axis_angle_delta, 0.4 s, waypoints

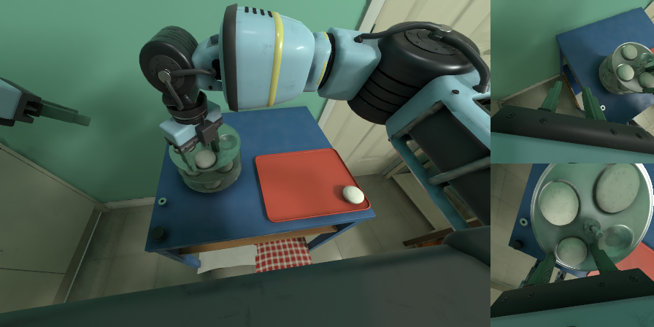R 473 56 944, 0 0 -100, 70 -71 0, 66. L 549 318 1029, 48 -36 -80, -60 -80 0, 40. Base. Camera 206 -10 1249, 60 -8 -79, -13 -99 0

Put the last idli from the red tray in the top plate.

right position: -0.2 -1.2 2.8; rotation: 0.06 0.04 -1.00 0.3
left position: 0.0 0.0 0.0
base: 0.0 0.0 0.0
